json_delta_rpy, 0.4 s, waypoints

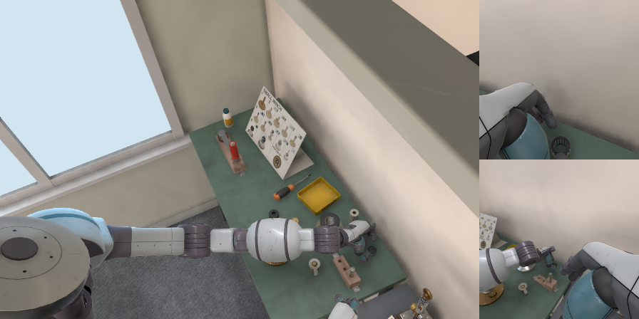R 595 -194 317, -12 45 -88, 97 26 0, 119, tips 21 -14 152, 30 130 154, 6 130 155. L 922 23 26, 32 -37 -87, -77 -64 0, 27, tips 24 -26 133, 25 -91 135, 9 -54 93. Camera 399 -511 1438, 15 62 -77, 90 -40 -15

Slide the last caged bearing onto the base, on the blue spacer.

{"right": {"position": {"x": 0.1, "y": 0.0, "z": -0.3}, "thumb": {"thumb_x": -0.1, "thumb_y": 0.0, "thumb_z": 0.0}}, "left": {"position": {"x": 5.4, "y": -5.6, "z": -23.6}, "rotation": {"roll": -0.1, "pitch": 0.5, "yaw": 0.0}, "thumb": {"thumb_x": 0.1, "thumb_y": 0.2, "thumb_z": 0.8}, "index": {"index_x": 0.0, "index_y": 0.0, "index_z": -0.1}, "middle": {"middle_x": 0.0, "middle_y": 0.0, "middle_z": -0.5}}}
